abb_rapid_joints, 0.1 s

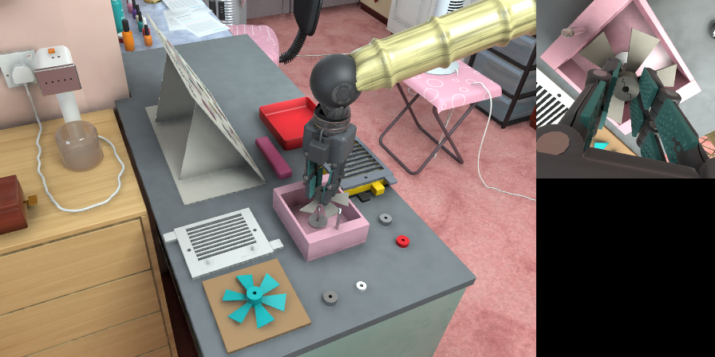R joints 129 37 49 106 -63 -69 -50, 721 -165 104, 0 1 -100, -98 -22 0, 23. Torso joints 505. Base. Camera 331 394 705, 52 -55 -65, -71 -70 2
MoveAbsJ [129.4,36.7,49.0,106.1,-62.6,-69.0,-49.7], vmax, fine, tool0;
g_MoveTo 23.0;
Set_torso [505.1];
Set_base [0.0,0.0,0.0];

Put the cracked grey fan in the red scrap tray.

MoveAbsJ [131.3,36.6,49.9,105.1,-60.5,-71.4,-50.7], vmax, fine, tool0;
g_MoveTo 0.0;
